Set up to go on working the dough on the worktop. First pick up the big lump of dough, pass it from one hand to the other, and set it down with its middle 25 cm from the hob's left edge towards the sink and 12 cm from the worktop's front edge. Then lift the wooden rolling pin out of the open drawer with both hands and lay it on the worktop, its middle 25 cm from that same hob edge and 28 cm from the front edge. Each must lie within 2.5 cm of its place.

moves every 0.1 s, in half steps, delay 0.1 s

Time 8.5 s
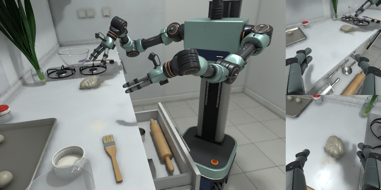C526 R433573520444575465447499585124t500429645i512570647m488570647e479577603 L490576439422546542551507586112t500565645i512436647m488436647e590578466

R504534501e500544494 L504534501e499534497
R504526501e499544487 L504526501e497530497
R504512501e498534484 L504512501e497516497
hold
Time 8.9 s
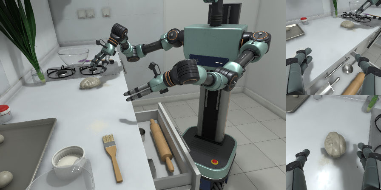C526 R433582520444575465447499585124t500429645i512570647m488570647e478586602 L490585439422546542551507586112t500565645i512436647m488436647e590586466

hold
hold
hold
R496508499497500501500
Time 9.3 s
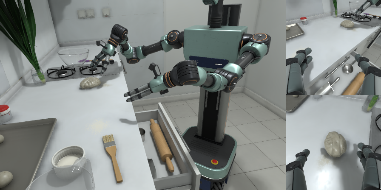C526 R433582520444575465447499585124t500429645i512570647m488570647e478588601 L490585439422546542551507586112t500565645i512436647m488436647e589587466

R488518497497500503500
R477534493496500505500
R470546488493498506500
R467550485493498506500
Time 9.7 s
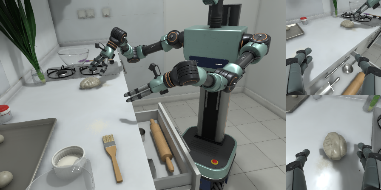C526 R430586519442573464447500585124t500429645i512570647m488570647e479588604 L490585439422546542551507586112t500565645i512436647m488436647e589587466

R469546485496500505500
R477538487 L503498499
R483530489
R490518492
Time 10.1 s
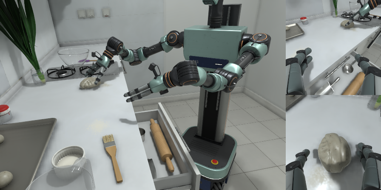C526 R423597515441570461446501584124t500429645i512570647m488570647e482593604 L490585439422546542551507586112t500565645i512436647m488436647e589587466

R495508496499500502500
hold
hold
hold
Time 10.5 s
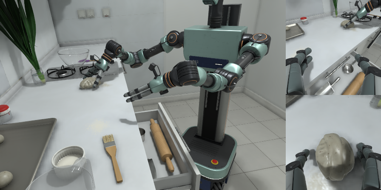C526 R421600514440570461446501584124t500429645i512570647m488570647e482596602 L490585439422546542551507586112t500565645i512436647m488436647e589587466

R504500501
R504504501
R502506501
R502506501
R502496501
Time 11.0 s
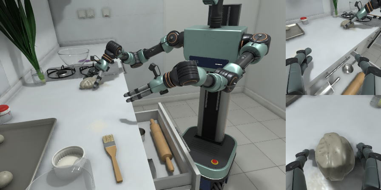C526 R421601514440570461446501584124t500429645i512570647m488570647e483597602 L490585439422546542551507586112t500565645i512436647m488436647e589587466

hold
hold
hold
hold
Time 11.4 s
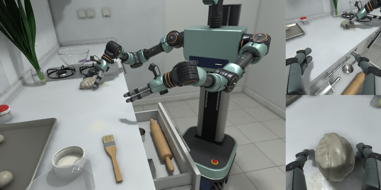C526 R421601514440570461446501584124t500429645i512570647m488570647e483597602 L490585439422546542551507586112t500565645i512436647m488436647e589587466

R504498501
Rt500506500i500495500m500495500
hold
Ri500496500m500495500
Rt500502500i500496500m500495500
Rt500502500i500496500m500495500
Rt500502500i500496500m500494500
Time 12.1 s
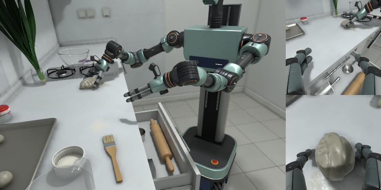C526 R421601514440570461446501584112t500435646i512563647m488565646e483597602 L490585439422546542551507586112t500565645i512436647m488436647e589587466

Rt500503500i500496500m500494501
R502498501t500503500i500496500m500494501
Rt500503500i500496500m500494501
Rt500503500i500496500
Ri500496500m500495500
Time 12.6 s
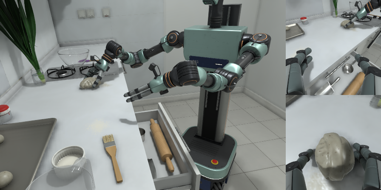C526 R421600514440570461446501584102t500439646i512558647m488560647e483597602 L490585439422546542551507586112t500565645i512436647m488436647e589587466

Rt500503500i500496500m500495500
Rt500503500i500496500m500495500
Rt500503500i500496500m500494500
Rt500503500i500495500
Rt500503500m500494501
Rt500503500i500495500m500493501
Rt500504500i500495500
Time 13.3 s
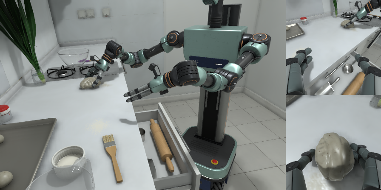C526 R421600514440570461446501584090t500445646i512550647m488555646e483597602 L490585439422546542551507586112t500565645i512436647m488436647e589587466

Ri500495500
Rt500504500i500495500
Rt500504500i500495500
Rt500504500i500495500
Rt500504500i500495500m500499500
Rt500499500i500495500
Ri500495500
Rt500501500i500499500
Rt500506500i500497500m500496500
Rt500508500i500495500m500494501
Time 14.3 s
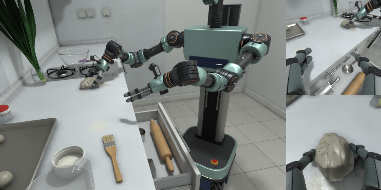C526 R421600514440570461446501584085t500448645i512546647m488554646e483597602 L490585439422546542551507586112t500565645i512436647m488436647e589587465

hold
hold
hold
R510498491498496499500t500504500
R519496480498492499500i500495500m500495500
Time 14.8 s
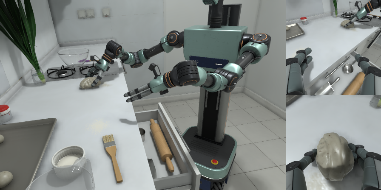C526 R421600514440570461446501584080t500452645i512545647m488552647e483597602 L490585439422546542551507586112t500565645i512436647m488436647e589587465

R532496463500488500500m500494500
R544496451500484500500t500503500
R549494442498480499500t500503500i500494500m500494500
R550494440498476499500
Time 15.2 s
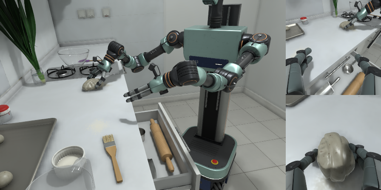C526 R428600506444570455438501578077t500454645i512545647m488551646e484602595 L490585439422546542551507586112t500565645i512436647m488436647e589587465

R549496442500474500500t500504500
R548496444500474500500i500494500m500495500
R548496444500472500500
R548496444497470501500t500504500i500493500m500494501
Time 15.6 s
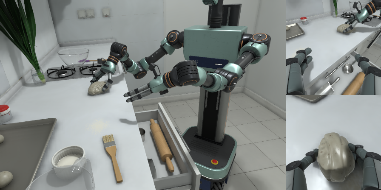C526 R438600493454570445424501565074t500455645i512543647m488549646e488609582 L490585439422546542551507586112t500565645i512436647m488436647e589587466

R546496445497468501500t500505500
R546496445500466500500m500494500
R542496450500464500500
R538498453500464500500t500504500i500494500m500494500
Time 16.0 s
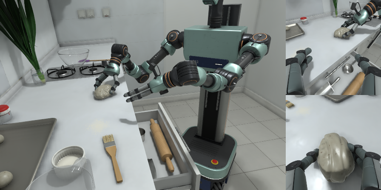C526 R448600480469570436410501544070t500457646i512541647m488547647e491613572 L490585439422546542551507586112t500565645i512436647m488436647e589587466

R535496456500464500500t500505499i500493499
R534496460500464500500
R530496463498464499500m500494500
R529498464498464499500t500505500i500494500
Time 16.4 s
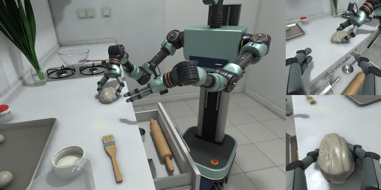C526 R455600471488570430402501518067t500458645i512539647m488546647e493612563 L490585439422546542551507586112t500565645i512436647m488436647e589587466

R527498466500466500500i500494500m500494500
R526496467500466500500t500505500
R523496468500464500500t500505500i500494500m500494500
R520498471500464500500
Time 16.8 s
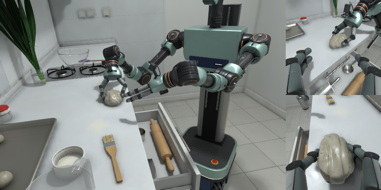C526 R460600463507570429400501491064t500459645i512538647m488544647e493610555 L490585439422546542551507586112t500565645i512436647m488436647e589587466

R519498473500466500500i500494500
R519498473500464500500t500505499i500494499m500494499
R519498473499464502500
R519496475499464502500t500506499i500494499
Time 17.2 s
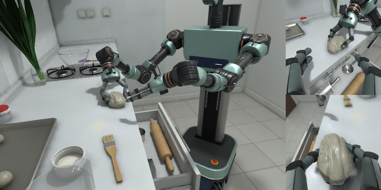C526 R464600457526570433407501464061t500460645i512536647m488542646e493604547 L490585439422546542551507586112t500565645i512436647m488436647e589587466

R516496476500466500500t500506500m500495500
R515496478500466500500i500494500
R515498480500470500500
R513498484500472500500m500495500
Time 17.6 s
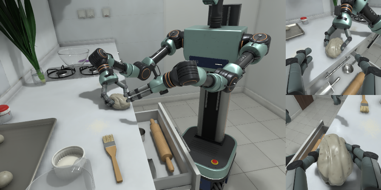C526 R468600453543569442419501441059t500461645i512535647m488541646e493595538 L490585439422546542551507586112t500565645i512436647m488436647e589587466

R512496487499478502500t500506499
R508498490499484502500i500495499
R507498494500490500500i500495499
R505496498500496500500m500495500
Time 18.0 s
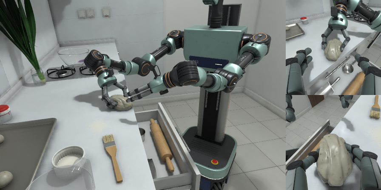C526 R469600450551569449429501429057t500462645i512534647m488540646e493587533 L490585439422546542551507586112t500565645i512436647m488436647e589587466

R504498500501498503500t500506500
R505498498499496502500i500495500
R505496498500496500500
hold
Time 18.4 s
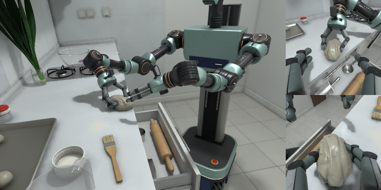C526 R469600450553569451431501427055t500463645i512533647m488538647e493585531 L490585439422546542551507586112t500565645i512436647m488436647e589587466

R504498500500498500500t500506499i500495499
Ri500495499m500495499
hold
Ri500495499
Rm500496500
Rt500498501i500504501m500503501
Rt500484502i500519502m500515502
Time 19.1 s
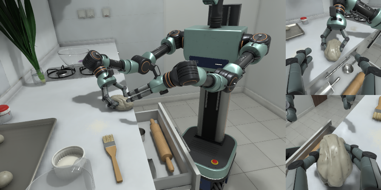C526 R470600449553569452432501427053t500464645i512531646m488537646e493583531 L490585439422546542551507586112t500565645i512436647m488436647e589587466

Rt500477500i500528500m500523500
Rt500476499i500526499m500520499
Rt500486498i500515498
hold
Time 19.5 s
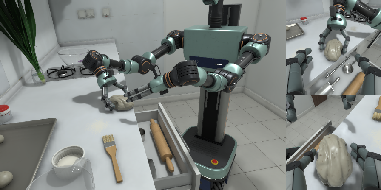C526 R470600449553569452432501427096t500443646i512556648m488557647e493583531 L490585439422546542551507586112t500565645i512436647m488436647e589587466

hold
hold
hold
hold
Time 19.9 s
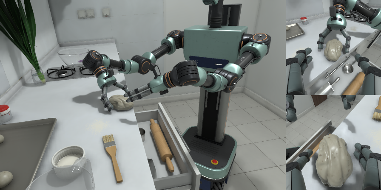C526 R470600449553569452432501427107t500437645i512562646m488562647e493583531 L490585439422546542551507586112t500565645i512436647m488436647e589587466

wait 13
R504496501
R502486505498500499500
R500472506496502500500
R494450510490504498500
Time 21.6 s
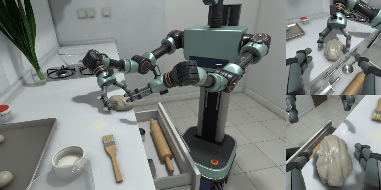C526 R469598450553569451432500427108t500437645i512562646m488562647e493583531 L490585439422546542551507586112t500565645i512436647m488436647e589587466

R488432514487506495500 L501498503
R481420520485506494500 L495504507
R477416525483506493500 L487510512
R474424528483506493500 L474520517
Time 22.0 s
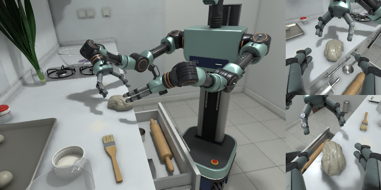C526 R466583453553562442429496430108t500437645i512562646m488562647e490581534 L489586440422546542551507586112t500565645i512436647m488436647e589587466

R474432528485506494500 L464526520
R478444523487504495500 L466526521
R485460516491502496500 L476520516498500499500
R494472510494502498500 L485512511
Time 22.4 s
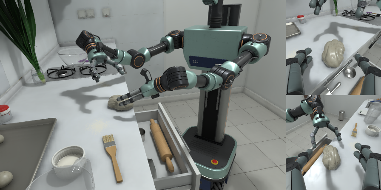C526 R460570458553553434426491433108t500437645i512562646m488562647e485576539 L481592444422546543551507586112t500565645i512436647m488436647e586585468

R497484507496502499500 L493506506
R500492504
R504496501
hold
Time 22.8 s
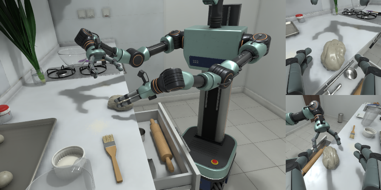C526 R458567459553551432425491434108t500437645i512562646m488562647e484575540 L479593445422547542551508586112t500565645i512436647m488436647e585583469

hold
hold
hold
L503498503
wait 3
L498504506
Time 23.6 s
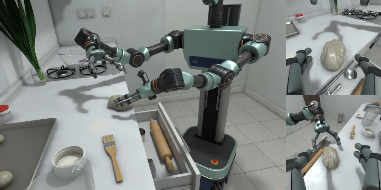C526 R458567459553551432425491434108t500437645i512562646m488562647e484575540 L479593445422547542551508586112t500565645i512436647m488436647e585584469

L492514510501500503500
L485524516
L481530516501500503500
L483524515
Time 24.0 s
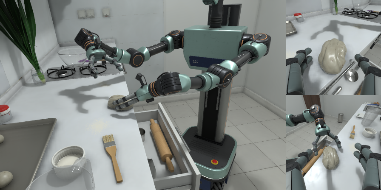C526 R458567459553551432425491434108t500437645i512562646m488562647e484575540 L476598447422545543551508586112t500565645i512436647m488436647e585583470

L492514510
L495508507
L498504506
L500500504
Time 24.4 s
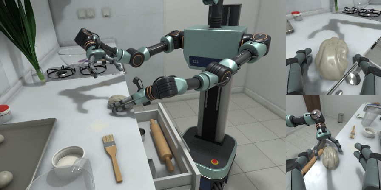C526 R458567459553551432425491434108t500437645i512562646m488562647e484575540 L473601449421545543551508586112t500565645i512436647m488436647e584581470

L503498503
hold
hold
Lt500494500i500504500m500504500
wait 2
Li500504500m500504500
Lt500499500
Lt500499500i500504500m500504500
Lt500498500i500504500m500504500
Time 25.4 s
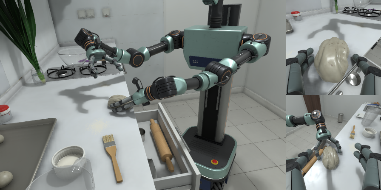C526 R458567459553551432425491434108t500437645i512562646m488562647e484575540 L472602449421545543551508586099t500558646i512443647m488443647e583580471

Lt500497500i500504500m500504500
Lt500497500i500504500m500504500
Lt500497500i500504500m500504500
Lt500497500i500504500m500504500
Lt500497500i500504500m500504500
Lt500497500i500504500m500504500
Lt500497500i500504500m500504500
Lt500496500i500504500m500504500
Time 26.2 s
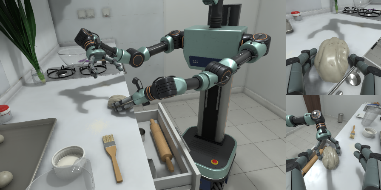C526 R458567459553551432425491434108t500437645i512562646m488562647e484575540 L472602449421545543551508586084t500552645i512451647m488451647e583580471

Lt500496500i500504500m500504500
Lt500496500i500504500m500504500
Lt500497500i500504500m500505500
Lt500497500i500505500
Lt500497500i500505500m500505500
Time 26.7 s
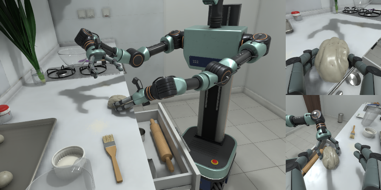C526 R458567459553551432425491434108t500437645i512562646m488562647e484575540 L472602449421545543551508586074t500547645i512457647m488454647e583580470

Lt500496500i500505500
Li500505500m500505500
Lt500495500i500505500
Lt500495500m500505500
Lt500495500i500505500
Lt500495500m500505500
Lt500495500i500505500
Lt500495500i500505500
Lt500495500i500505500m500505500
Li500506500
Lt500495499i500506499
Li500506499m500505499
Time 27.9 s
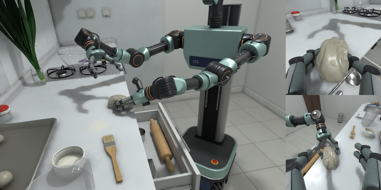C526 R458567459553551432425491434108t500437645i512562646m488562647e484575540 L472602449421545543551508586061t500540646i512465647m488460647e583580470

Lt500500499i500506499
Lm500505499
Lm500505500
Lt500499500i500506499m500505500
Lt500499500
Lm500505500
Lt500499500i500505500m500505500
Li500505500m500505500
Lt500499500i500505500m500505500
Li500500499m500505500
Lt500499500m500505499
Lm500506499
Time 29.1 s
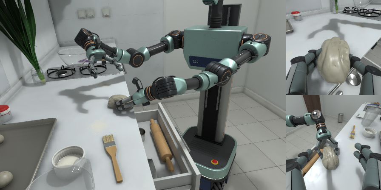C526 R458567459553551432425491434108t500437645i512562646m488562647e484575540 L472602449421545542551508586060t500543645i512468647m488465647e583580470

hold
Li500500501m500505500
Lt500499500m500501500
Lt500496500i500503500m500503500
Lt500492500i500506499m500506499
Lt500490499i500508498m500508498
Lt500490499i500508498m500509498
Lt500491499i500508499m500509499
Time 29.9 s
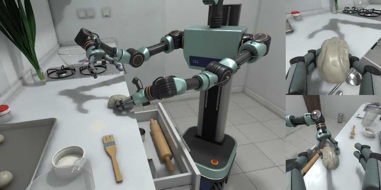C526 R458567459553551432425491434108t500437645i512562646m488562647e484575540 L472602449421545543551508586055t500539645i512468646m488467646e583580471

Lt500491499
Li500507499m500508499
Lt500491499i500508499m500509499
L506492502
L506484500
L509468499t500491499i500507499m500508499
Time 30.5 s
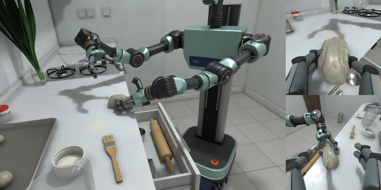C526 R458567459553551432425491434108t500437645i512562646m488562647e484575540 L472601449422545543551508586047t500536645i512472646m488471646e583580471

L512448498i500507499m500508499
L515438495502500501500i500507499
L516434493t500491499i500508499m500508499
L516442493503500499500
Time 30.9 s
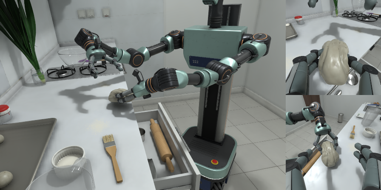C526 R458567459553551432425491434108t500437645i512562646m488562647e484575540 L474591448422545543551507586044t500534645i512474647m488473646e583579470

L513452494504500500500t500491498m500508498
L510466496t500491498i500508498
L509480499m500508498
L508488501500500500500t500491498
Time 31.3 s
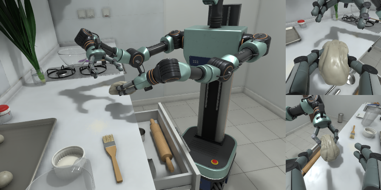C526 R458567459553551432425491434108t500437645i512562646m488562647e484575540 L475583446422544544551505586041t500533645i512475647m488475646e584574468

L506492502
hold
hold
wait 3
L507498505
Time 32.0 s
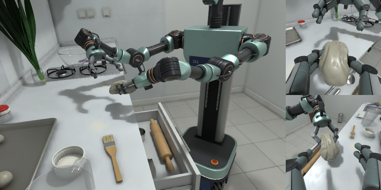C526 R458567459553551432425491434108t500437645i512562646m488562647e484575540 L475582446422545544551505586039t500532645i512476646m488476646e584574468

Lt500492499
Lm500507499
Lt500492499
Li500507499
Rt500502500i500499500m500499500 Lt500492498i500507498
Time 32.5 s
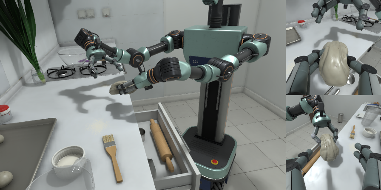C526 R458567459553551432425491434108t500437645i512562646m488562647e484575540 L476582446422545544551505586037t500531645i512477646m488477646e584575468

R509504499504498501500t500506501i500496501m500497501 Lt500491498i500507498m500507498
R515514495507496503500t500503500i500497500m500498500 Li500507498
R526530489514492503500t500503501i500497501m500498501
R535546484518490503500t500504501i500496501m500496501
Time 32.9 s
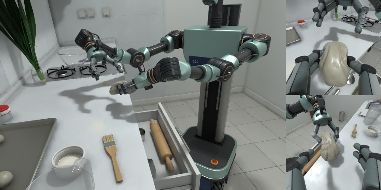C526 R460570458554554436427493432101t500441645i512559647m488559647e484575539 L476582446422545544551505586035t500530645i512478646m488478646e584574468

R539550479518490503500t500498500i500501500m500501500
R537548478514492503500t500501500i500498500m500498500
R531538482507496503500t500497499i500502499m500501499
R526530484504498501500
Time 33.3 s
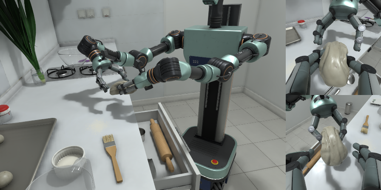C526 R467581453557562446432500427099t500442646i512557647m488558647e489576534 L476582446422545544551505586034t500529645i512479646m488478646e584574468

R517518490
R511508494 Lm500507498
R507502499
Lm500507499
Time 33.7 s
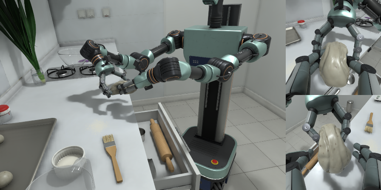C526 R470585451557563447432500427102t500440645i512559647m488559647e491579532 L476582446422545544551505586033t500529645i512479646m488478646e584574468

Li500506498
hold
Rt500506500i500495500m500496500 Lt500492498
Rt500507500m500495500
Ri500495500m500495500
Rt500502500i500495500m500495500
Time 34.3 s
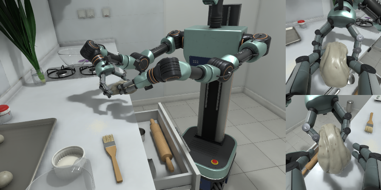C526 R470585451557563447432500427095t500444645i512556646m488556647e491579532 L476582446422545544551505586032t500529645i512480646m488479646e584574468

Ri500495500m500495500 Li500506498
Rt500501500i500494500m500495500
Rt500503500i500494500m500495500
Rt500504500i500495500m500495500 Li500506499
